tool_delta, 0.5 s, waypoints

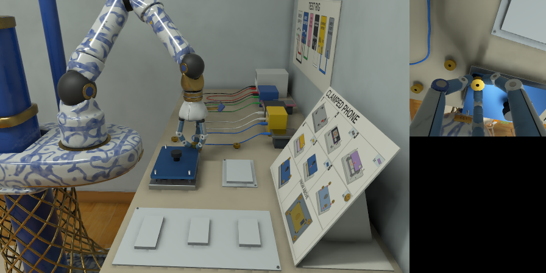R -37 446 1019, 1 100 0, -31 1 -95, 20, tips 0 -18 146, 16 9 145, -15 9 145. Base. Camera 505, 0 38 92, 100 1 0

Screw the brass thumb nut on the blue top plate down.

R501500498500500595501t500499500i501500500m499500500 B500500500
